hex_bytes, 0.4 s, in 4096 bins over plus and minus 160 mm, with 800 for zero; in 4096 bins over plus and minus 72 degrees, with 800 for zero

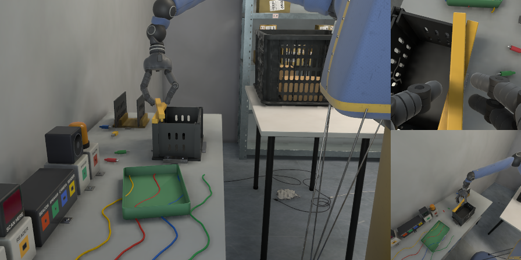R -135 325 1424, 6 91 -41, -99 0 -14, 35, tips 0 -30 176, 15 28 178, -15 28 178. Base. Camera 516, 0 30 95, 100 0 0

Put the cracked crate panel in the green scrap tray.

9544FE6F07A180487AC4A800800800800800800800800800800800800
